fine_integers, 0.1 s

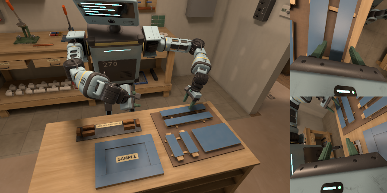R 546 53 310, -46 62 -63, 80 -2 -61, 46. L 391 438 91, 1 -26 -97, -100 -6 0, 72. Base. Camera 1208 -77 869, -76 20 -62, 22 97 3
54592,5267,31012,-17857,-13759,-191,4585,39083,43774,9052,21443,-20196,2854,7200,0,0,0

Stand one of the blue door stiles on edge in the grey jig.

55533,6227,30957,-18068,-12476,-45,4585,39091,43745,9060,21429,-20209,2854,7200,-10,-6,1
